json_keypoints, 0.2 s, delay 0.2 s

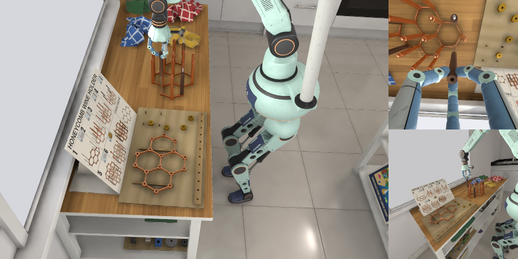R 470 -81 243, -3 -4 -100, 62 78 -4, 12, tips 0 -16 145, 12 6 145, -12 6 145. Base. Camera 570 1184 1189, -14 -65 -75, -99 15 6
{"arm": {"points": [473.5, -76.7, 363.1, 460.2, -93.7, 244.0, 480.3, -68.2, 242.5], "thumb": [0.0, -15.6, 145.5], "index": [12.0, 6.3, 145.2], "middle": [-12.0, 6.3, 144.8]}, "base": [0.0, 0.0, 0.000]}

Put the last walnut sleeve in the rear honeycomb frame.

{"arm": {"points": [473.3, -76.7, 298.2, 464.0, -88.8, 178.8, 476.4, -73.1, 177.9], "thumb": [0.0, -7.6, 141.5], "index": [6.0, 0.3, 141.2], "middle": [-4.7, 0.8, 140.8]}}
